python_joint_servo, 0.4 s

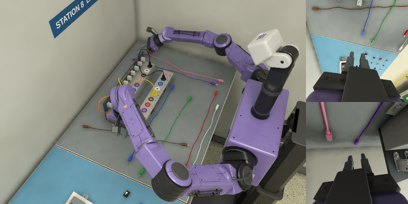R joints 95 45 60 43 -14 -38 132, 772 -424 73, 74 32 -59, -40 92 -1, 26. L joints 137 42 57 94 -28 -111 -11, 519 238 232, 7 11 -99, -100 -2 -7, 21. Torso joints 699. Base. Camera 149 740 1149, 27 -59 -76, -91 -42 0
right.servo_j([1.662, 0.781, 1.053, 0.755, -0.239, -0.671, 2.302])
right.gripper.move(0.026)
left.servo_j([2.396, 0.732, 0.989, 1.648, -0.493, -1.935, -0.186])
left.gripper.move(0.021)
torso.move(0.699)
base.move(0.000, 0.000, 0.000)

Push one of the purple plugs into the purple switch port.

right.servo_j([1.627, 0.766, 1.070, 0.737, -0.218, -0.639, 2.284])
